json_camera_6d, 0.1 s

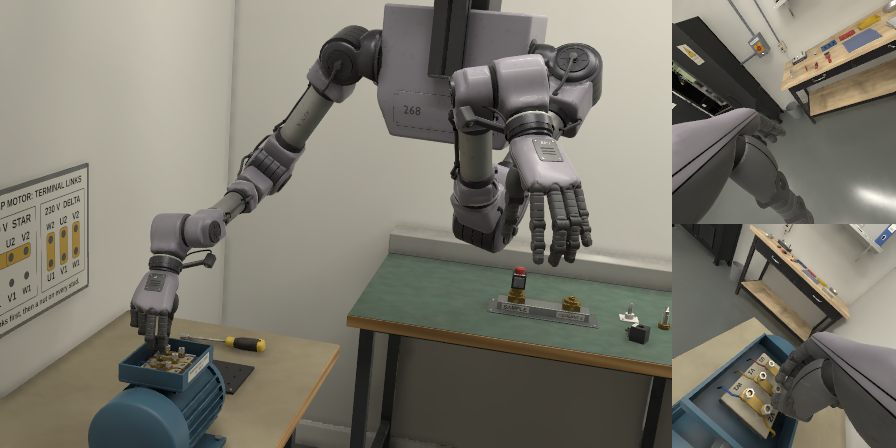R -335 231 1607, -8 96 26, -10 25 -96, 13, tips 15 33 124, 22 62 125, 5 60 125, -11 40 66, -27 38 60. L 249 23 1095, -7 96 25, -24 -27 93, 96, tips 15 12 123, 26 -105 124, 5 -106 125, -16 -106 122, -40 -102 103. Base. Camera 883, 7 -96 -26
{"right": {"position": [-0.335, 0.231, 1.607], "rotation": [0.991, 0.106, -0.076, -0.101, 0.251, -0.963], "gripper": 0.013, "thumb": [0.015, 0.033, 0.124], "index": [0.022, 0.062, 0.125], "middle": [0.005, 0.060, 0.125], "ring": [-0.011, 0.040, 0.066], "little": [-0.027, 0.038, 0.060]}, "left": {"position": [0.249, 0.023, 1.095], "rotation": [-0.969, -0.010, -0.247, -0.236, -0.265, 0.935], "gripper": 0.096, "thumb": [0.015, 0.012, 0.123], "index": [0.026, -0.105, 0.124], "middle": [0.005, -0.106, 0.125], "ring": [-0.016, -0.106, 0.122], "little": [-0.040, -0.102, 0.103]}, "base": [0.000, 0.000, 0.000]}

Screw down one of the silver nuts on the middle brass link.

{"right": {"position": [-0.337, 0.230, 1.607], "rotation": [0.936, -0.021, 0.352, 0.344, 0.271, -0.899], "gripper": 0.013, "thumb": [0.015, 0.033, 0.124], "index": [0.022, 0.062, 0.125], "middle": [0.005, 0.060, 0.125], "ring": [-0.011, 0.040, 0.066], "little": [-0.027, 0.038, 0.060]}, "left": {"position": [0.249, 0.023, 1.096], "rotation": [-0.969, -0.010, -0.247, -0.236, -0.265, 0.935], "gripper": 0.096, "thumb": [0.015, 0.012, 0.123], "index": [0.026, -0.105, 0.124], "middle": [0.005, -0.106, 0.125], "ring": [-0.016, -0.106, 0.122], "little": [-0.040, -0.102, 0.103]}, "base": [0.000, 0.000, 0.000]}
